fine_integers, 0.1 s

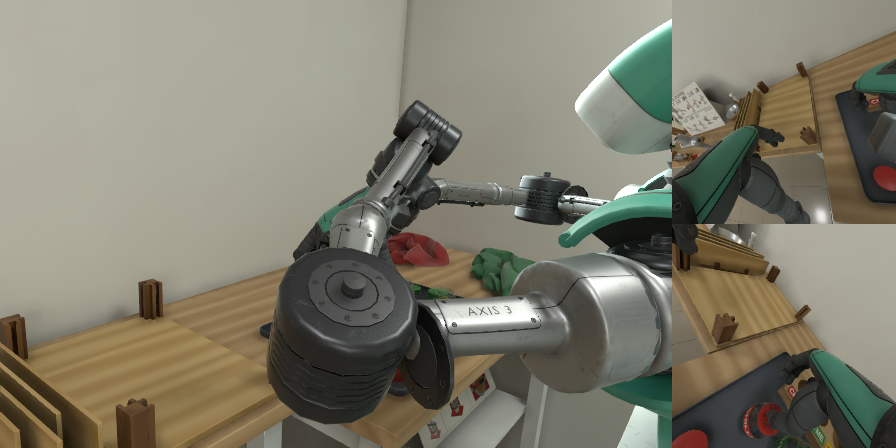R 514 30 110, -2 -1 -100, 90 44 -2, 45, tips 15 17 125, 24 77 126, 6 77 126, -10 40 66, -21 39 59. L 401 191 206, -6 -8 -99, -90 -42 9, 96, tips 15 12 123, 23 -106 124, 6 -106 125, -10 -40 66, -21 -39 60. Base. Camera 6 745 449, 59 -77 -24, -79 -62 5
51449,2989,11023,-16558,-26586,218,4480,1506,1705,12468,2402,7683,12554,645,7686,12574,-1014,4009,6586,-2121,3918,5932,40055,19078,20605,25634,-16373,-161,9600,1509,1229,12299,2322,-10555,12428,590,-10617,12530,-975,-4029,6638,-2135,-3869,6012,0,0,0

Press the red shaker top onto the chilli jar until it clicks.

51500,2878,9081,-16664,-26669,86,4581,1798,1640,12570,2401,7734,12550,641,7693,12570,-1019,4000,6585,-2165,3914,5936,40083,17901,20099,26336,-16438,-76,9600,1503,1197,12309,2260,-10565,12424,545,-10619,12530,-980,-4047,6639,-2115,-3867,5999,-1,7,3
